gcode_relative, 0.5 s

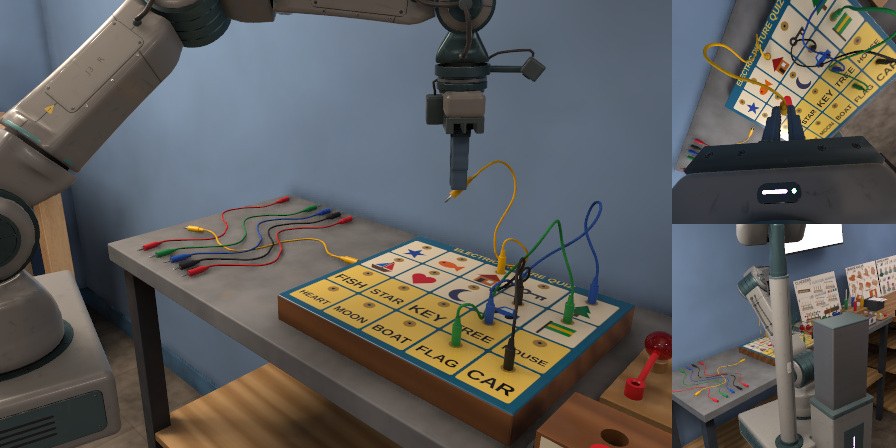R 630 -193 1012, 3 -1 -100, -60 -80 -1, 9. Base. Camera 96 -759 1222, 48 81 -34, 86 -51 0

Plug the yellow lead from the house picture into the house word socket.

G91 G1 X-17.5 Y-110.7 Z1.4 A-10.0 B-13.7 C13.1 S0.4
